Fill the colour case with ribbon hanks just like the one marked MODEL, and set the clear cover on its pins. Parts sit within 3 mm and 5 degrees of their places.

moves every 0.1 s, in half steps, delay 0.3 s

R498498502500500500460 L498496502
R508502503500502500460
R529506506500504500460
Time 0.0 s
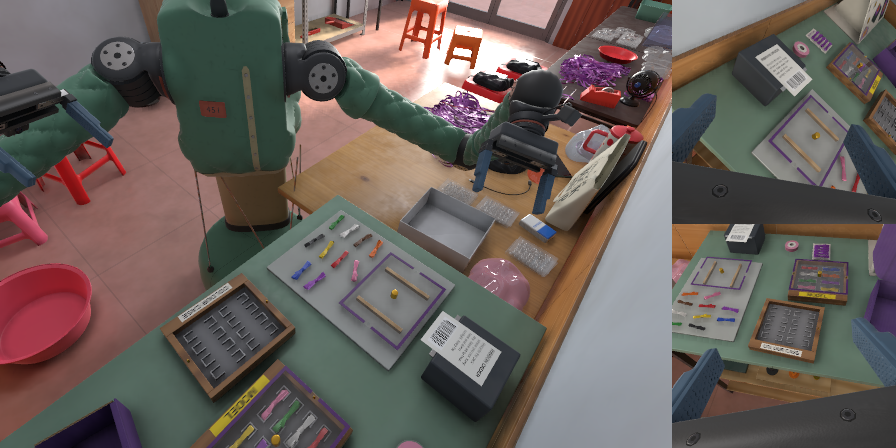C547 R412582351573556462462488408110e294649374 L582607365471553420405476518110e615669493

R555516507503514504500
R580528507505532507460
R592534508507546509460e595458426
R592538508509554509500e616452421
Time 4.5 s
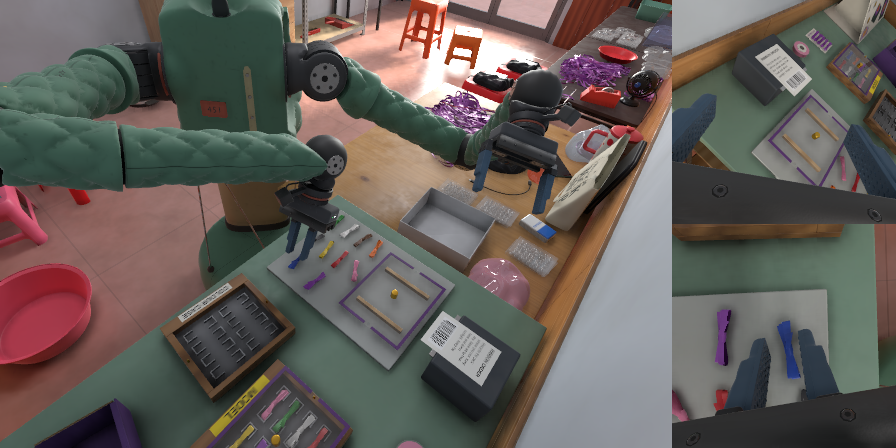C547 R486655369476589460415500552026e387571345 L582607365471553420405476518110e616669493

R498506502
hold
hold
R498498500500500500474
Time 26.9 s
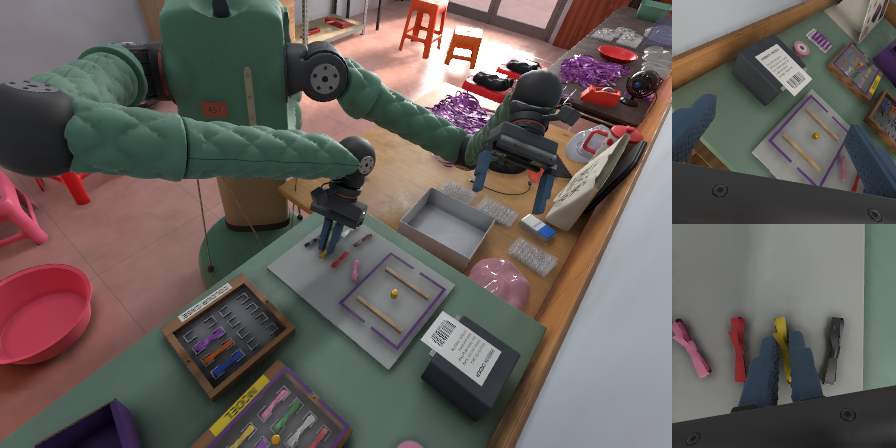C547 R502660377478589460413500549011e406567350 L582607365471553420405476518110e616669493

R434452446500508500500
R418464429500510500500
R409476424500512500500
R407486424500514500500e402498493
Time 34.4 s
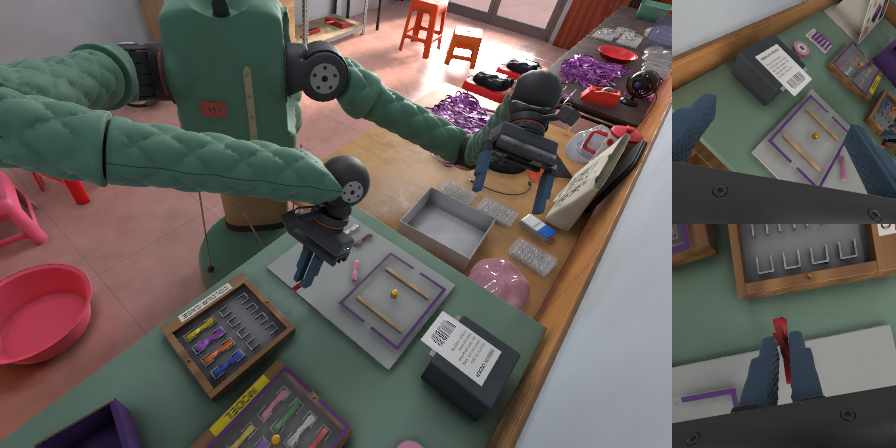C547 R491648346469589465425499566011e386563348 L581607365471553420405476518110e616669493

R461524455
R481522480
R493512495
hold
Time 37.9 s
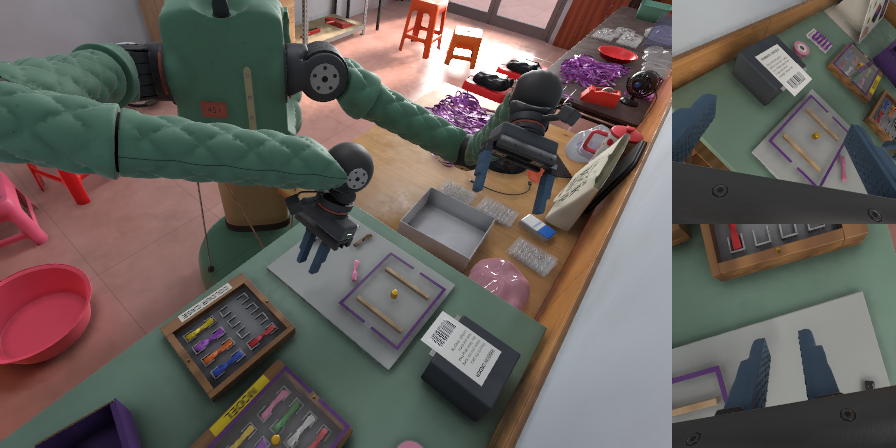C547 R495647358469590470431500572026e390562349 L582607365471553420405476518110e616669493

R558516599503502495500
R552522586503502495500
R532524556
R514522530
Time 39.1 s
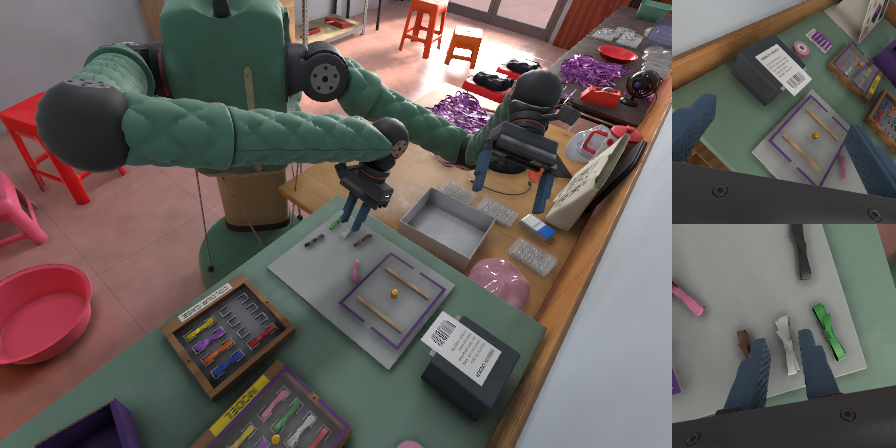C547 R516656392472593475434500575026e421568355 L582607365471553420405476518110e616668493

R498504500
hold
R498498502500500500474
R498496502
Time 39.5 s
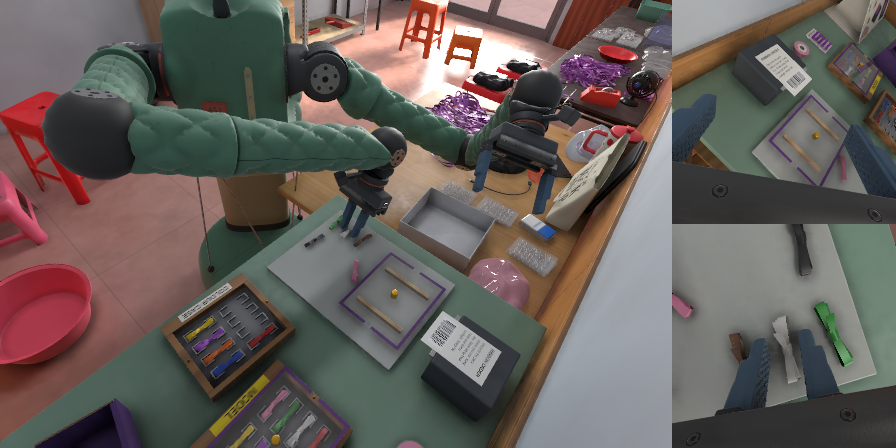C547 R516660392472593475434500575026e422571354 L582607365471553420405476518110e616668493

hold
hold
hold
hold
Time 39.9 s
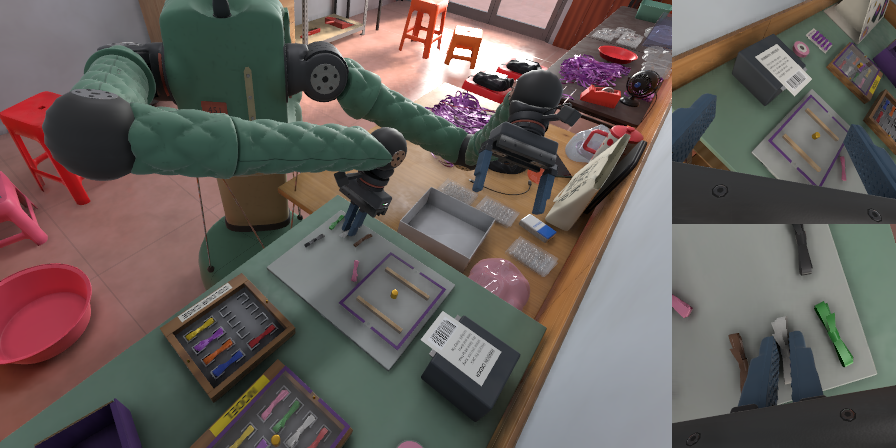C547 R516661392471593476434500575011e422571354 L582607365471553420405476518110e616668493

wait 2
R496478501
R491458495
R471448466
R446452433500498500500
R429464413
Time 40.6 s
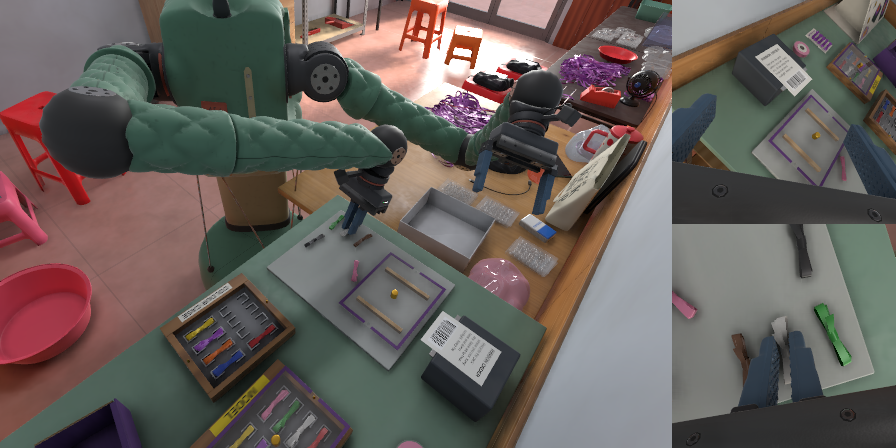C547 R515659392471593475434500575011e422570354 L582607365471553420405476518110e616668493

R424476405500498500500
R424486405500496500500
R424490403
R424494403498496500500
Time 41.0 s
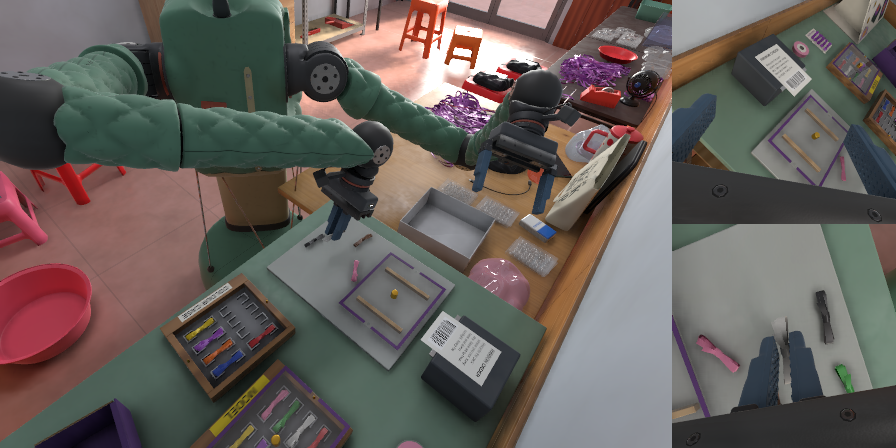C547 R503649376472593475434500575011e406565351 L581607365471553420405476518110e616668493

R424498405498496500500
R422504404500496500500
R424510403500496500500
R432516415
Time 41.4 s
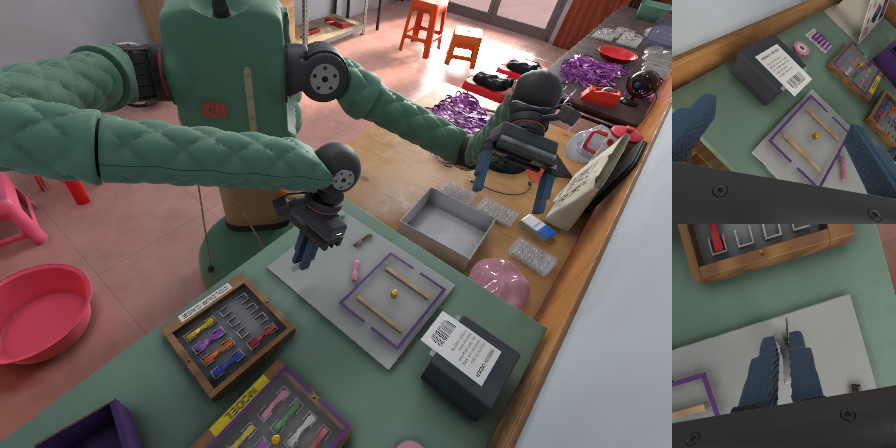C547 R487648355473593474431500573011e384565347 L582607365471553420405476518110e616669493

R439520426498498500500
R458522447e471518496
R478520473e494512497
R491510493e503514495
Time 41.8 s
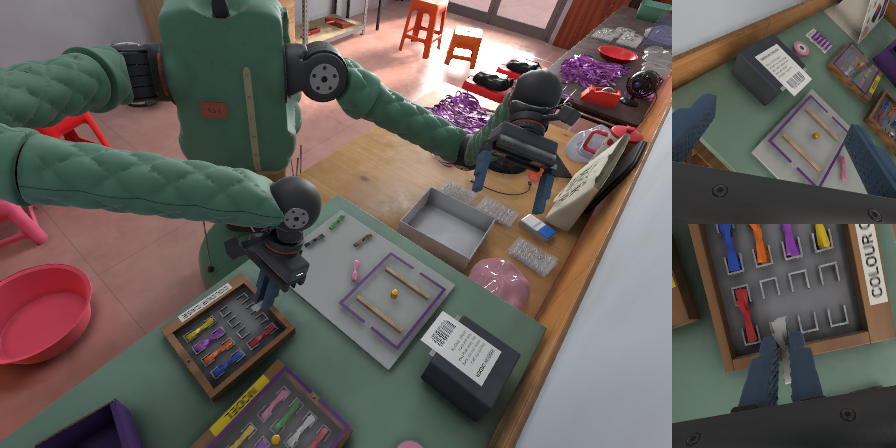C547 R472651335473593474430500571011e365568346 L581607365471553420405476518110e616669493

R496502501e508510497
Re510508497
hold
R498498502
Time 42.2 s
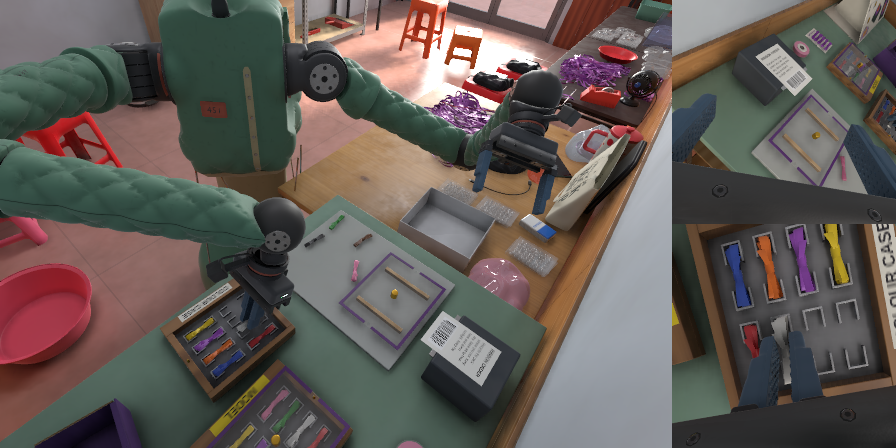C547 R467655329474593473429500571011e360571346 L582607365471553420405476518110e615669493

R498502502
R500506502
R500508502
R498508502
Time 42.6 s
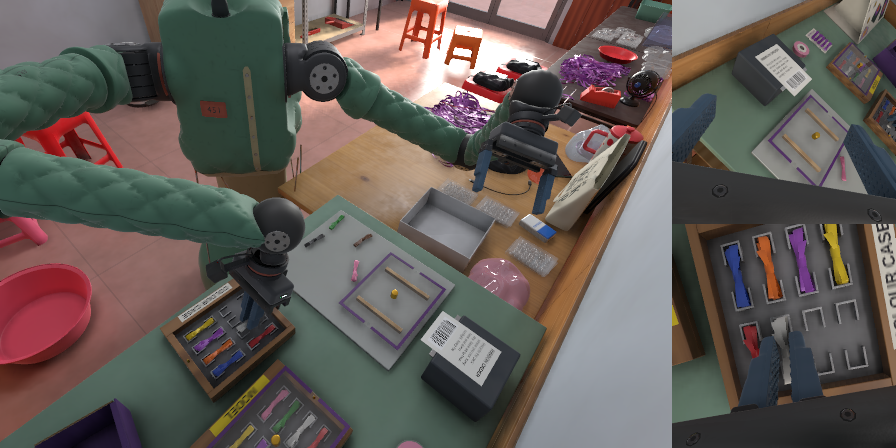C547 R467655329474593473429500571011e360571346 L582607365471553420405476518110e615669493

R498508502
R498508500
R498506500
R498502502500500500510
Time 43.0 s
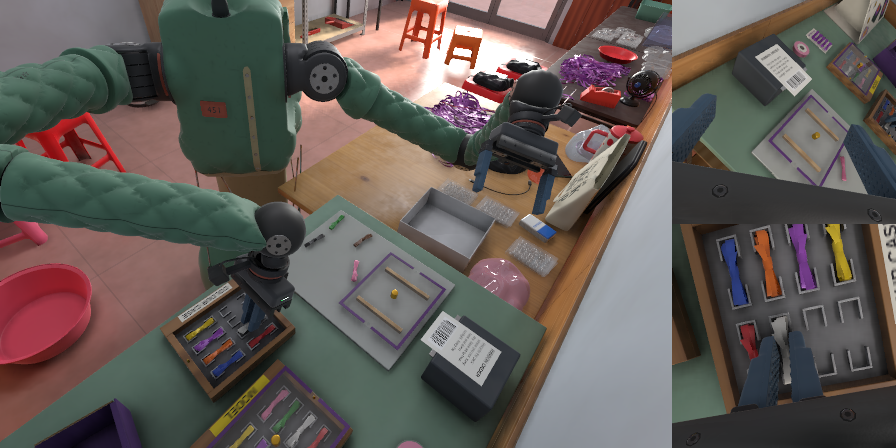C547 R467658329473593474429500571011e360572345 L582607365471553420405476518110e615669493

R498498502500500500507
hold
hold
hold
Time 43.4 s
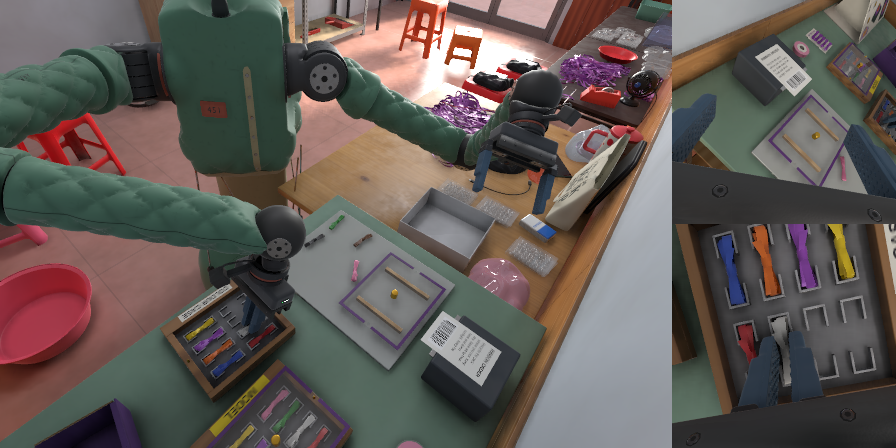C547 R468659329473593474429500571011e360573345 L582607365471553420405476518110e615669493

hold
R498478502
R503458510
R522448543498498500500
R543452579498494502508e555470505
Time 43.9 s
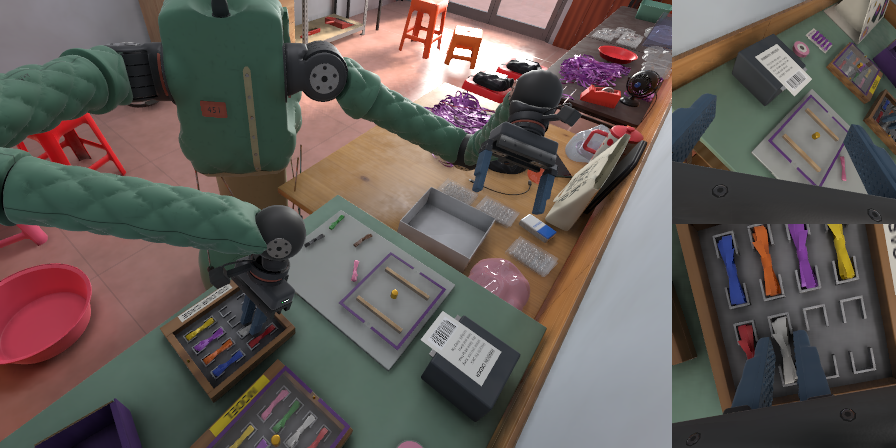C547 R467659329473593474429500571018e360573345 L582607365471553420405476518110e615669493

R556464599498492502500e573474504
R559476605498492502500e581480505
R559486607496492503500
R559490609496492503500
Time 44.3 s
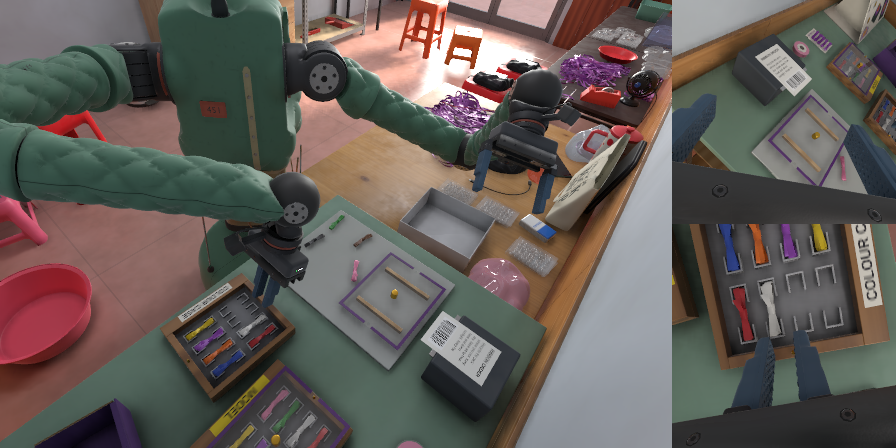C547 R474649341474592472427500569026e365567346 L582607365471553420405476518110e615669493

R559494607498492502500
R559500609498492502500
R561504609498492502500
R559508603498492502500
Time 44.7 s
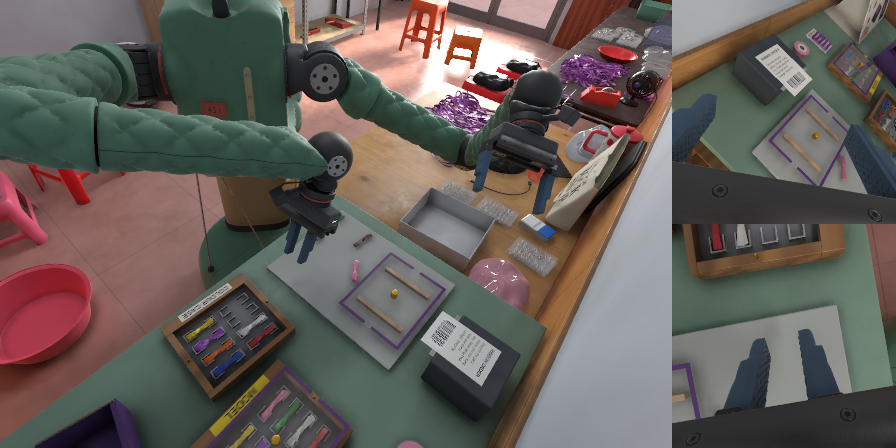C547 R488646364474591468423500564026e383562348 L582607365471553420405476518110e616669493

R554516598498492502500
R548522588498494500500
R532524558
R514520530500498500500
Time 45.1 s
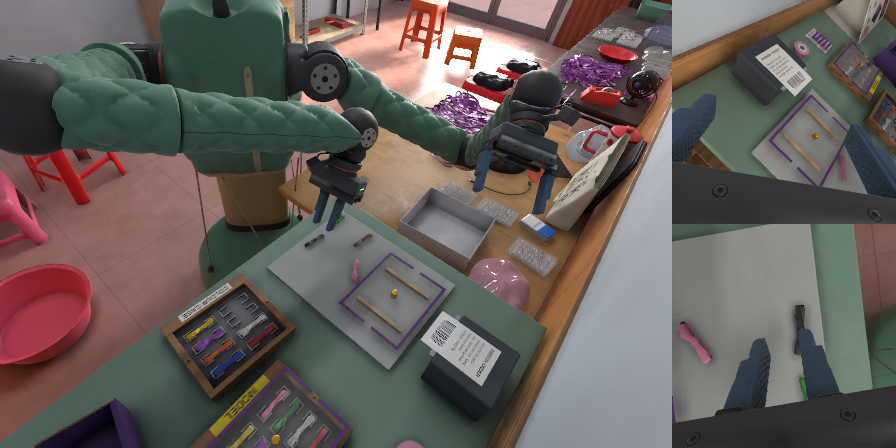C547 R502648387474590464419500559026e405561352 L582607365471553420405476518110e616669493

R504510512
R499502504
hold
hold
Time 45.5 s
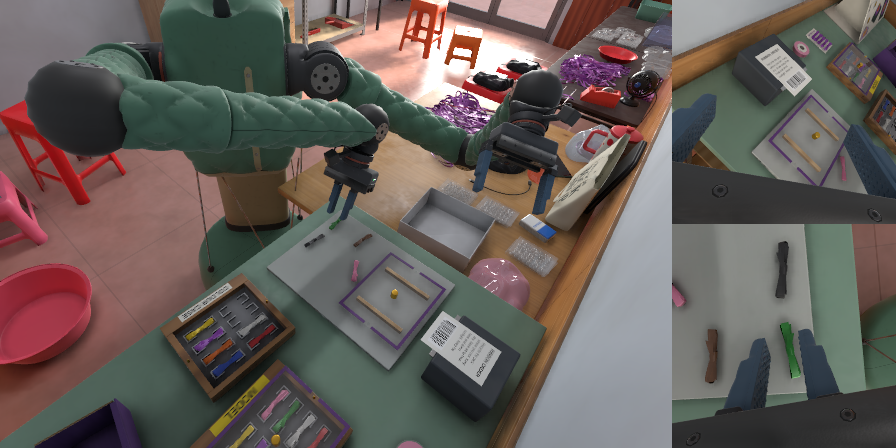C547 R508654398474589463418500557026e420563356 L582607365471553420405476518110e616668493

R498512502
R498526502
R498526502
R498520502
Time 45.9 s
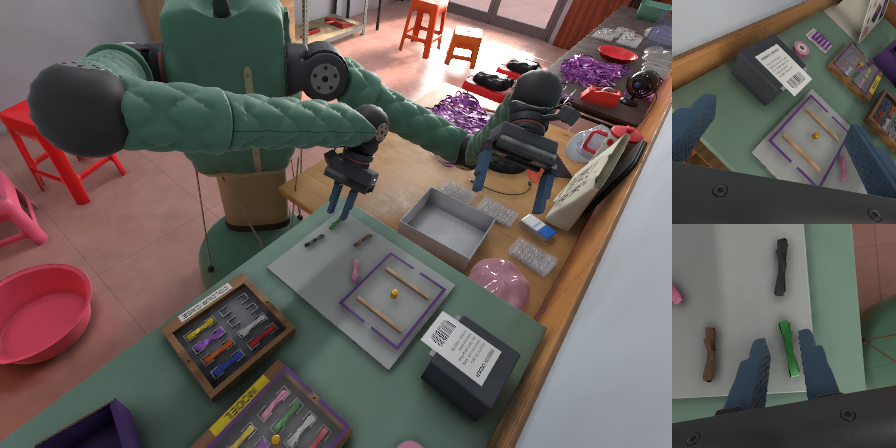C547 R508654398474589463418500557026e421564356 L582607365471553420405476518110e616668493

R496510503
R496504503500500500474
hold
hold
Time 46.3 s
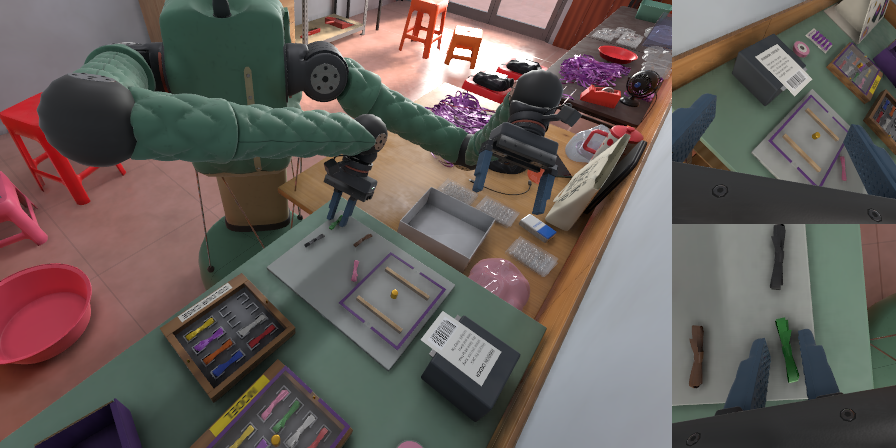C547 R508660398474589463418500557026e422567356 L582607365471553420405476518110e616668493

hold
R498494502
R498476500
R493460493
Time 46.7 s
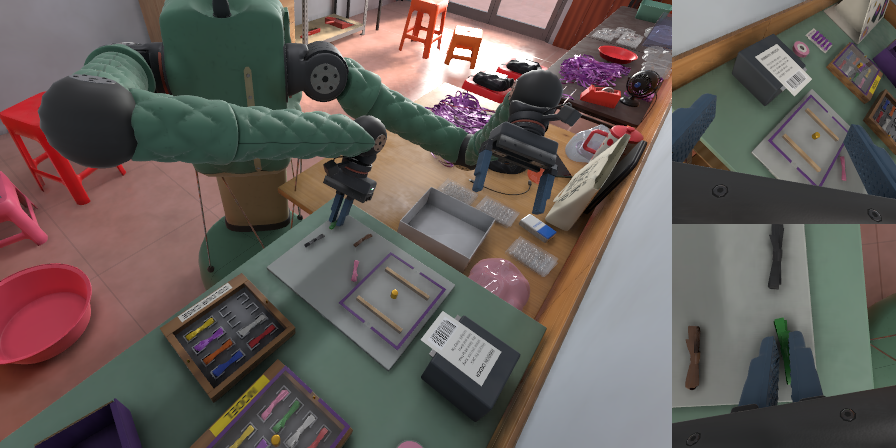C547 R508660398474589463418499557011e422567355 L582607365471553420405476518110e616668493

R471452464500502498500
R448454432500504500500
R433464412500508500500
R428476405500508500500
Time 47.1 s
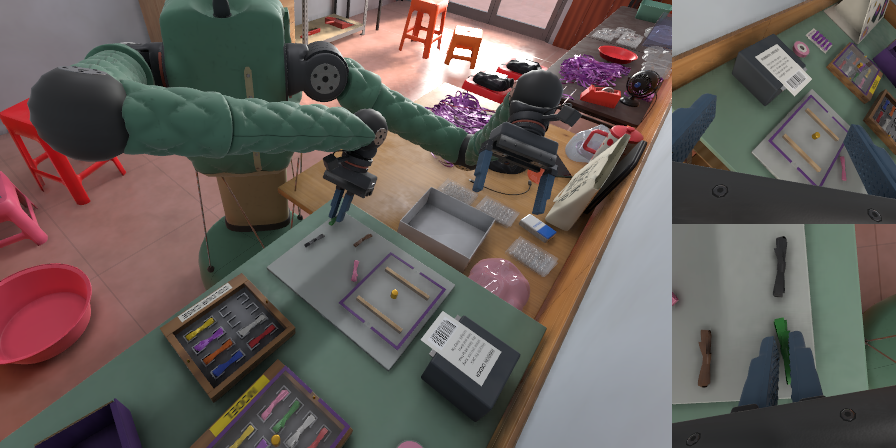C547 R507655397474589463418500557011e420565356 L582607365471553420405476518110e616668493

R428484401498508500500
R428490401498510500500
R428496405500510500500e412504488
R428500403500508500500
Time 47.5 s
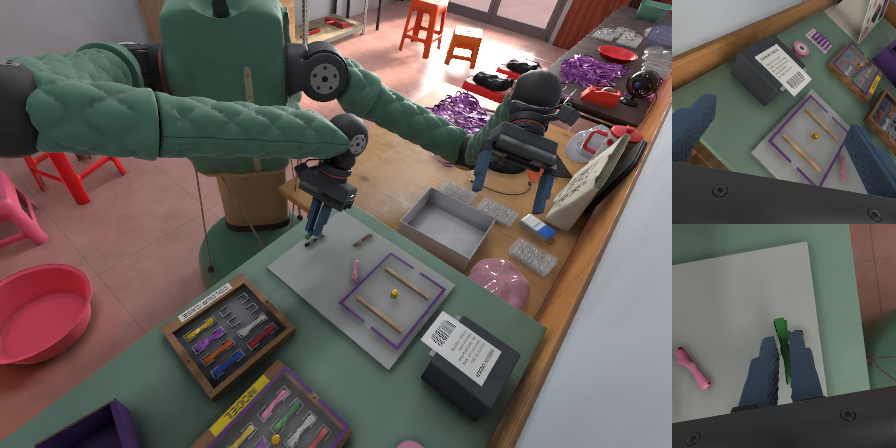C547 R493648377473590465421500561011e399561351 L581607365471553420405476518110e616668493

R426502401498508500500
R428508405498508500500
R436516414500508500500
R443522423500506500500
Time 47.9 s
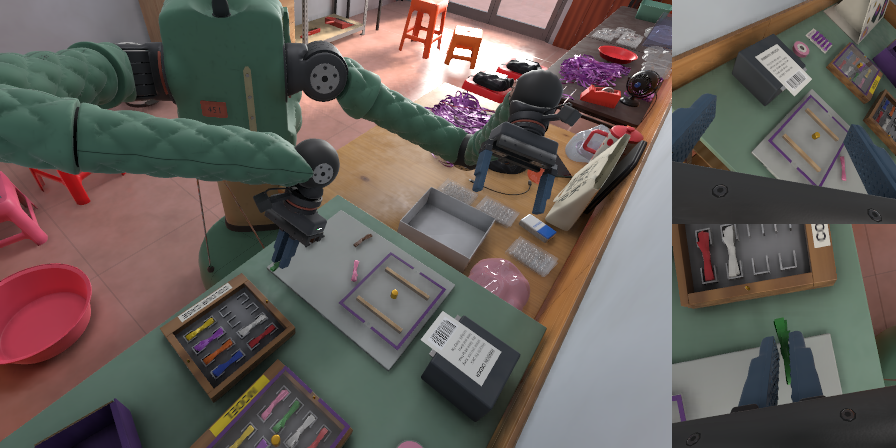C547 R477648355470590467425500567011e378561348 L582607365471553420405476518110e616669493

R461522449498504500500
R480518474
R491512491
hold
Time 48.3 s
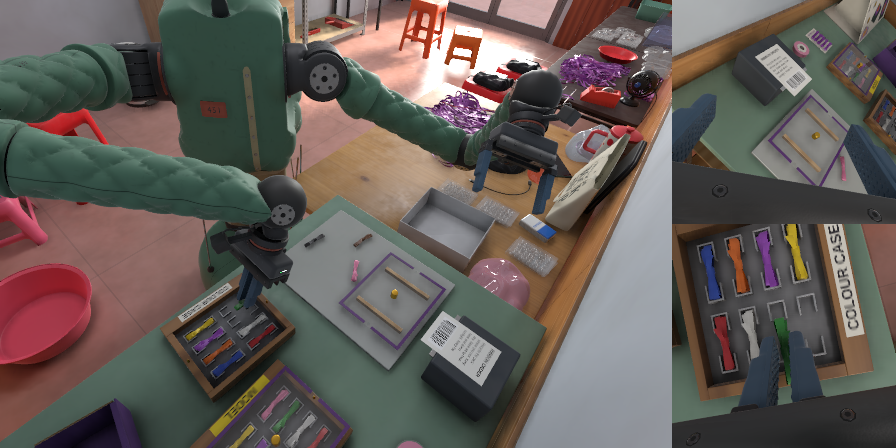C547 R464653336469590469429500570011e361565347 L582607365471553420405476518110e615669493

hold
hold
R498500502
R500504502
R500508502
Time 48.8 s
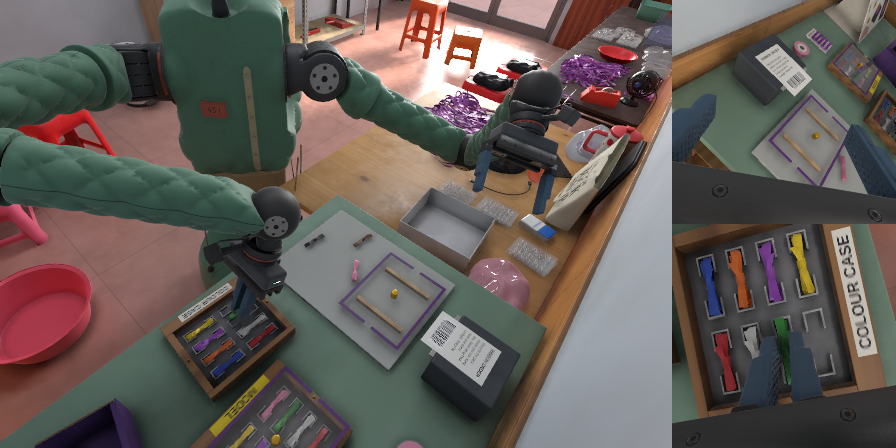C547 R462655334468589468429500571011e359567347 L582607365471553420405476518110e615669493

R498508502
R498508502
R498508500e512508496
R498506500e512502498
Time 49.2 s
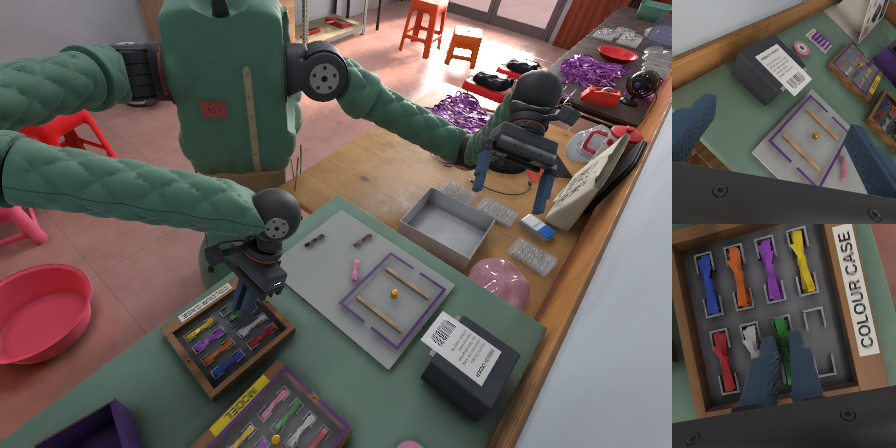C547 R462656334468589468429500571011e359568347 L582607365471553420405476518110e615669493

R498502502e510506497
R498500502500500500510
R498500500500500500507
hold
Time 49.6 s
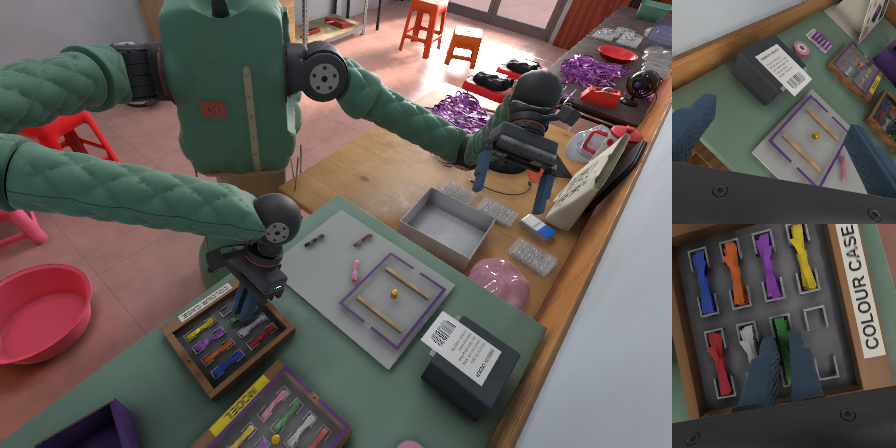C547 R462659334468589468429500571011e360568346 L582607365471553420405476518110e616669493

R498496502
hold
hold
hold
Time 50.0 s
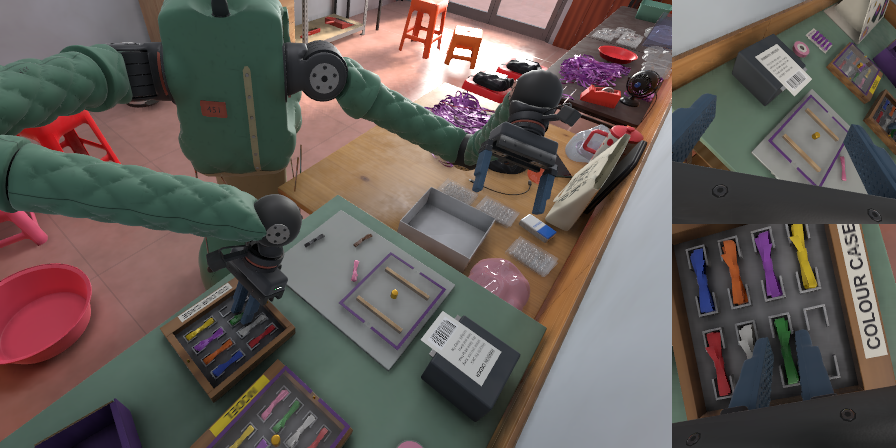C547 R462659334468589468429500571021e360569346 L582607365471553420405476518110e615669493

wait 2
R498480502
R505460505500498500500
R535448519500490500500
R568450537500480500508
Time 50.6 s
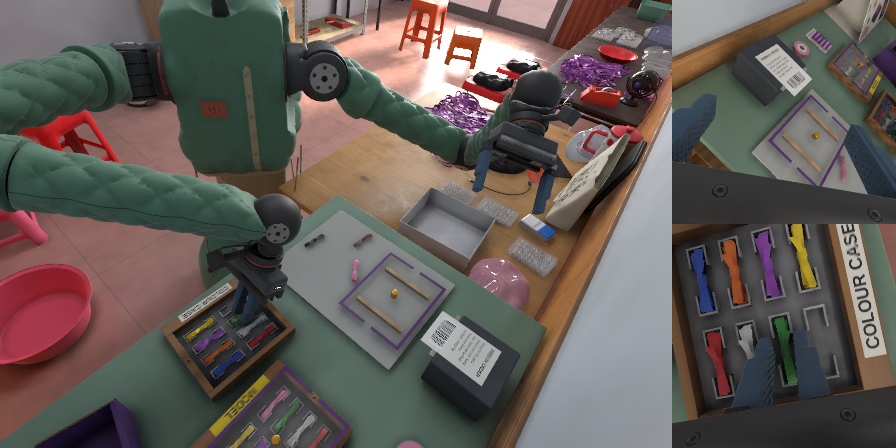C547 R462659334468589468429500571018e360568346 L582607365471553420405476518110e615669493

R589462548500470500500e581482503
R602474555500464500500
R607486556498462500500
R607494556498462500500
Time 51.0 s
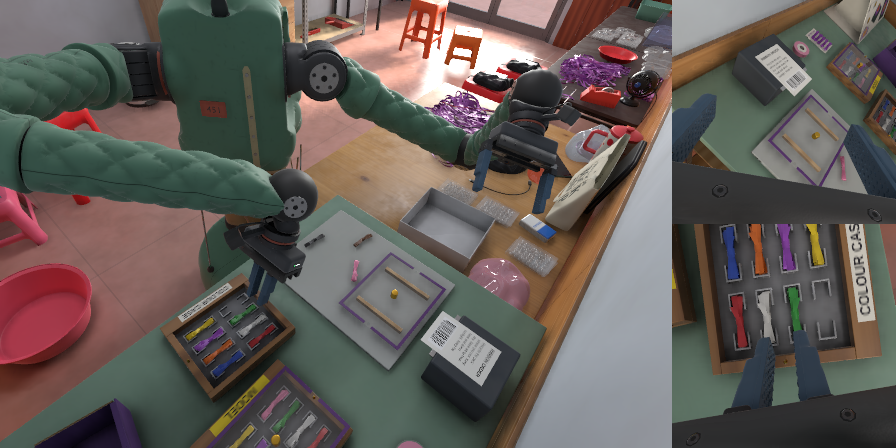C547 R473649339472589465422500563018e366564347 L582607365471553420405476518110e615669493

R607502556500460500500
R605506556500462498500e598514509
R596516551498466498500e590516510
R581522545498472498500e582522509
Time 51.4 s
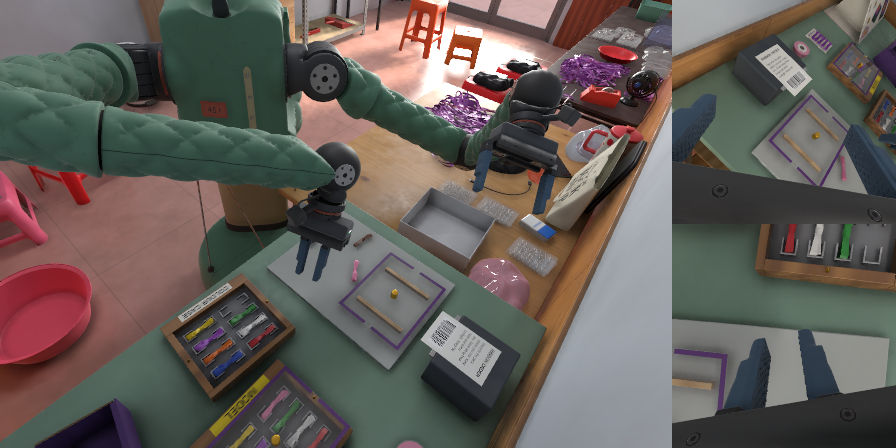C547 R497647351482589458408499538026e385561348 L582607365471553420405476518110e616669493

R553526531500484498500
R524522515500494500500
R507512505
hold
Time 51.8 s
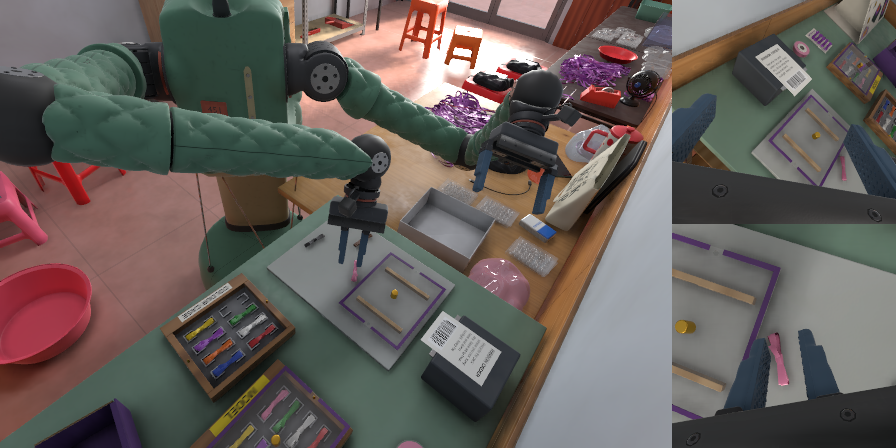C547 R515650361492588454402500517026e404564351 L582607365471553420405476518110e616669493

hold
hold
R498512500
R498526500
R498528500
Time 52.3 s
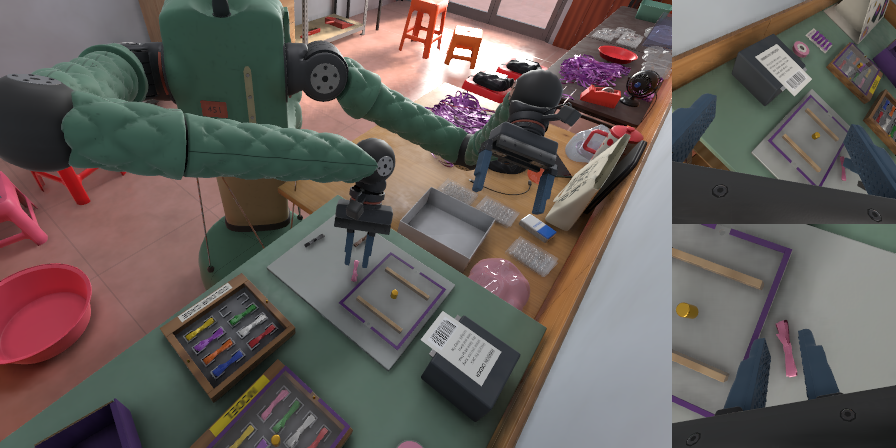C547 R518654363493588454401499515026e408566351 L582607365471553420405476518110e616668493

R498520502
R498512502
R498504502500502498474
hold
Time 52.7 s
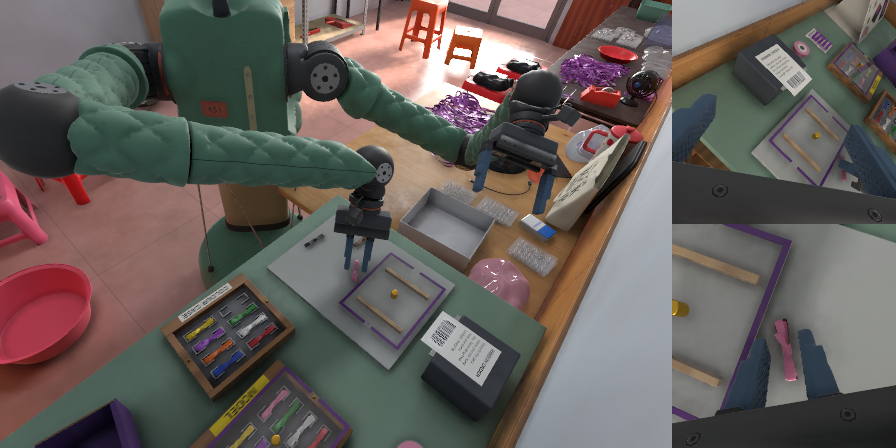C547 R518658362493589454401499515026e409568350 L582607365471553420405476518110e616668493

R498496500500500500500
R498496500
R498494502
R496478503
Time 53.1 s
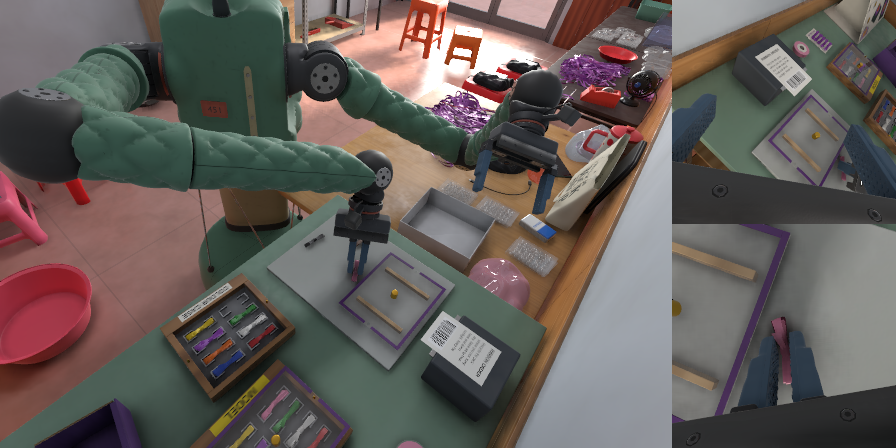C547 R518660363493589454401500516011e409570350 L582607365471553420405476518110e616668493

R490460499500502500500
R455450484500510500500
R419448471500520500500
R392458460500530500500e414478492
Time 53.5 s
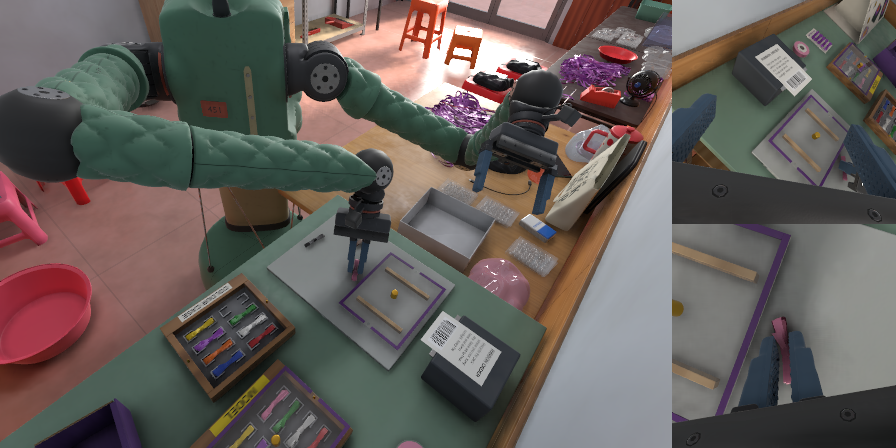C547 R518660363493589454401500515011e409569350 L582607365471553420405476518110e616669493

R383476460500536500500e414488492
R379488458500538500500e412494492
R381494458500538502500e412500494
R381500458500538502500e413506496
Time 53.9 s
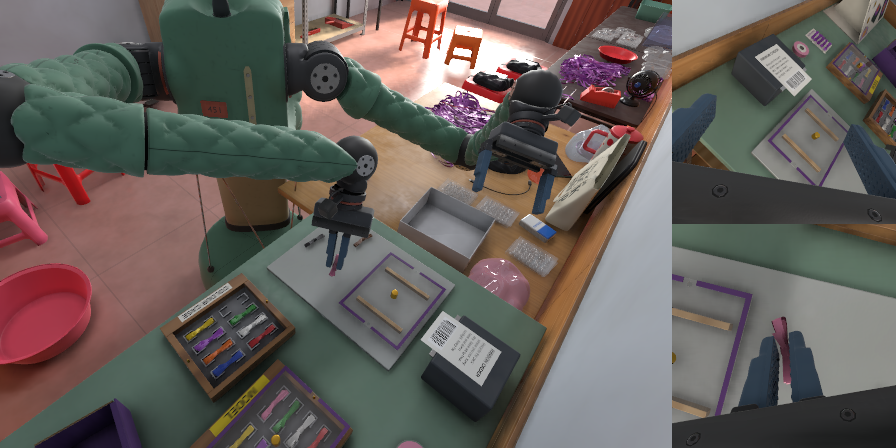C547 R503649357487589455404500529011e394563349 L581607365471553420405476518110e616668493

R381508458500538500500e413512498
R394516462500534500500e423514498
R405524467500528502500
R439524480500516502500
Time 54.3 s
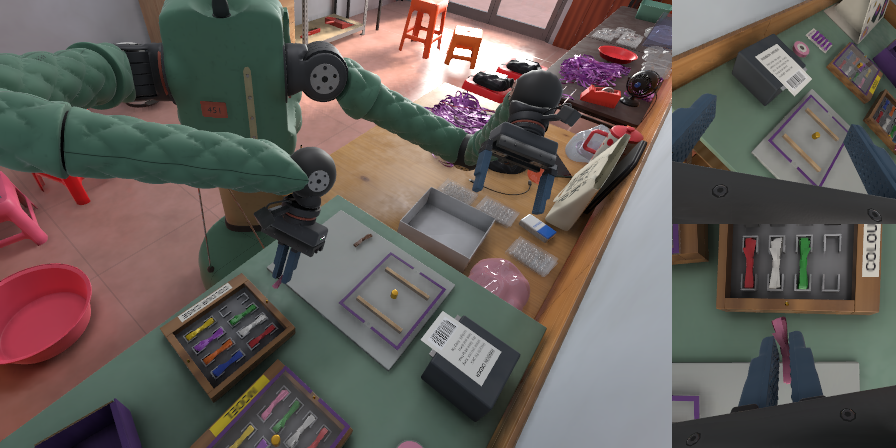C547 R477648347475589461416500554011e372561348 L582607365471553420405476518110e616669493

R470522490500506500500
R490512497
R496502501
hold
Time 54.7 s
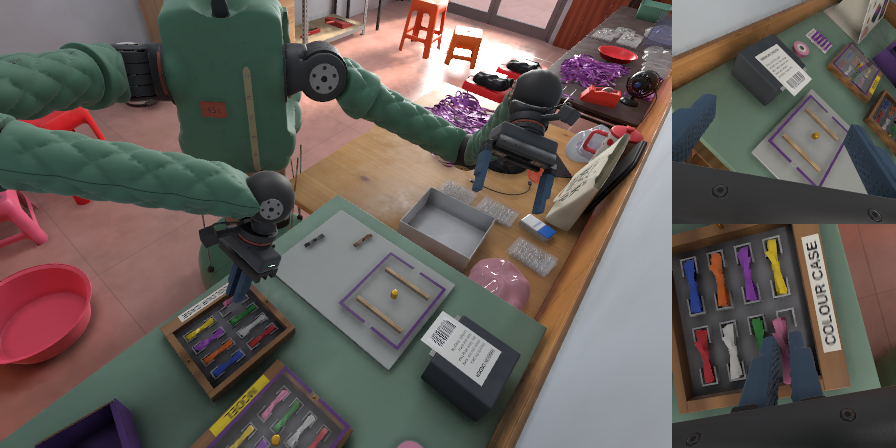C547 R459652340468589467428500570011e357564348 L581607365471553420405476518110e616669493

hold
R498500502
R498504502
R498508502
